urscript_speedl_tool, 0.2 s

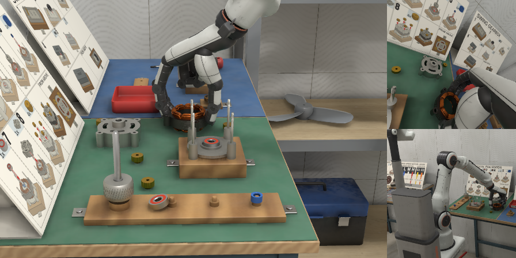R -8 416 1072, 0 100 0, -89 0 45, 76, tips 22 18 177, 34 114 178, 9 115 178, -14 57 90, -30 56 81. Camera 450, 0 39 92, 100 0 0

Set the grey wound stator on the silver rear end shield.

speedl(in_tool([0.000, 0.001, -0.133, 0.00, 0.00, 0.00]), a=5)
rq_move(142)
set_thumb([-0.004, 0.009, -0.005])
set_index([-0.005, -0.016, -0.004])
set_middle([0.000, -0.015, -0.006])
set_ring([0.001, 0.002, -0.014])
set_little([0.000, 0.005, -0.012])
